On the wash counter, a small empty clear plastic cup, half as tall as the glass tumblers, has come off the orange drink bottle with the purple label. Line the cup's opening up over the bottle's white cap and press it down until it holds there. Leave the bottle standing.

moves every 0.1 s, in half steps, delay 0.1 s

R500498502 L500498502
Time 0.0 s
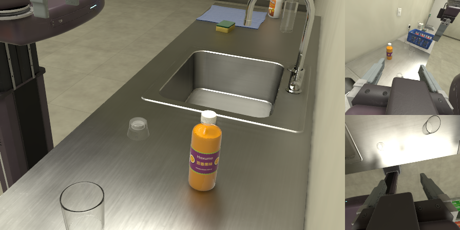C531 R443555441500600500466500406094e401462482 L482557505513528405401501487094e456475566

R505508507498498498500
R516522518494492495500
R531540529491488489500 L498500500
R542556539488486483500
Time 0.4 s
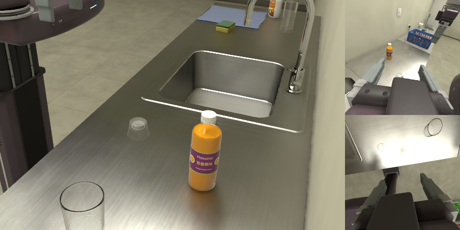C531 R446558443502600497470498405094e402462482 L482557505513529405401501487094e456475566

R550568543486486476500
R556576546485486470500
R556582546486490464500e540518486 Le502500500
R552582544488492463500
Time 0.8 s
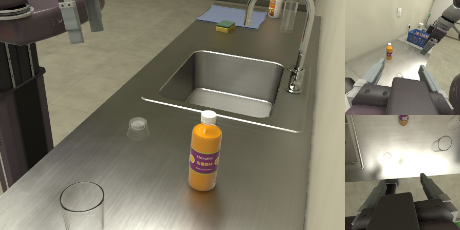C531 R455571451517598489478493403094e406463481 L482557505513529405401501487094e456475566

R548580541490496461500
R546582541492498461500
R544586543496498459500
R537590534498498460500
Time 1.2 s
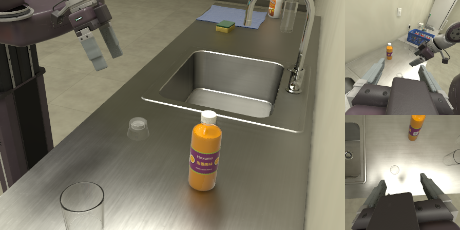C531 R467592460545587482479491403094e425471475 L482557505513529405401501487094e456475566

R529590529500500462500
R520588522502502466500
R510578515503502472500
R505568511502500480500
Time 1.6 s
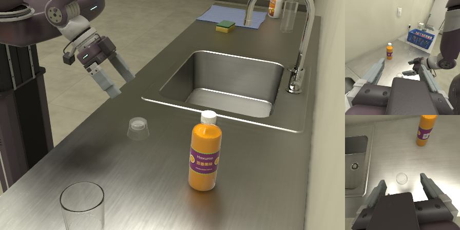C531 R474611465565574482476497403094e451498471 L482558505513529405401501487094e456475566

R501554506501500486500
R500540504 L498498502
R498526502
R498514502
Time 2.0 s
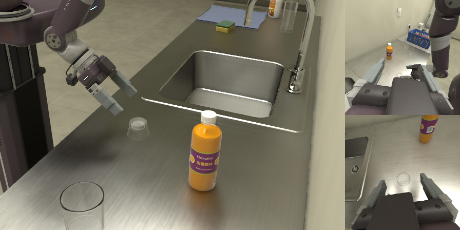C531 R475622466571568482476500403094e459518470 L482557505513529405401501487094e456475566

hold
hold
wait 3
R496498500
hold
